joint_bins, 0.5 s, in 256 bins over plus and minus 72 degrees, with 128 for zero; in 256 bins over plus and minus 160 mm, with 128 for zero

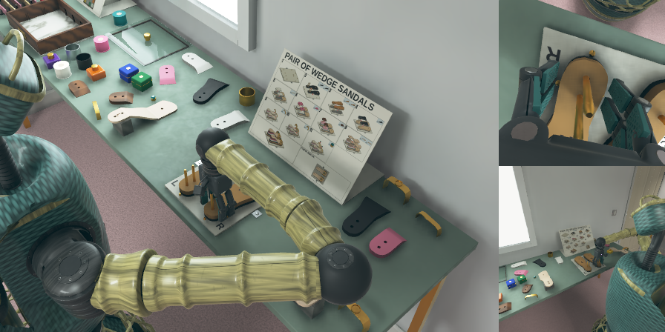R joints 103 48 83 136 -83 -85 88, 498 -105 34, 1 0 -100, 0 100 0, 71. Torso joints 473. Base. Camera -60 -898 1138, 46 54 -70, 76 -65 0

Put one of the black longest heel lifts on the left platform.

134 126 135 125 139 123 127 162 128 128 128 128
